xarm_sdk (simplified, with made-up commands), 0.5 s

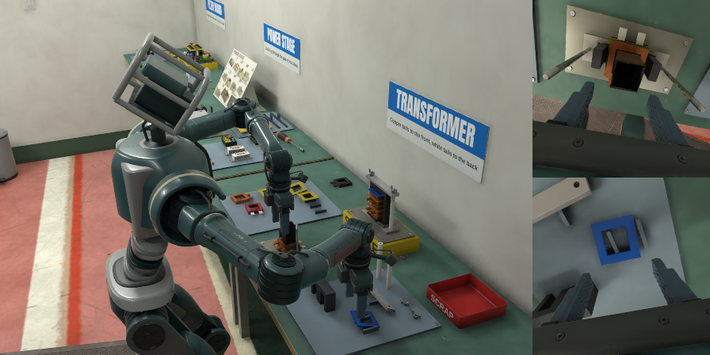R 420 -364 876, 0 0 -100, -16 -99 0, 76. L 359 -4 928, -1 1 -100, 0 -100 -1, 67. Base. Camera -149 -1358 1776, 29 85 -43, 94 -34 -4
right.set_servo_cartesian([420.4, -364.2, 876.5, -179.9, 0.0, -9.4])
right.set_gripper_position(585)
left.set_servo_cartesian([358.8, -3.5, 927.8, -179.5, 0.3, 0.0])
left.set_gripper_position(521)
base.move(0.0, 0.0, 0.0)

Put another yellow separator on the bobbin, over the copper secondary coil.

left.set_servo_cartesian([433.1, 16.6, 973.2, -179.9, 0.4, -13.9])
base.move(-0.1, 0.0, 0.0)
